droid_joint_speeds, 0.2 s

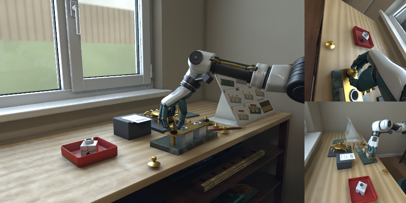R joints 26 49 76 67 -74 -38, 511 -507 86, -1 0 -100, 89 45 -1, 19, tips 15 30 123, 24 65 125, 6 62 125, -10 40 64, -21 39 58. Torso joints 318. Base. Camera 340 273 317, 30 -94 -18, -95 -30 -2

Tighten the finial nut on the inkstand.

[-0.51, -0.07, 0.69, -1.16, 0.46, 2.13, 0.96, 0.000, 0.000, 0.000, -0.001, -0.006, 0.000, 0.000, 0.000, 0.000, 0.000, 0.000, -0.009, 0.003, 0.003, -0.007, 0.000, 0.000, 0.000, 0.00]
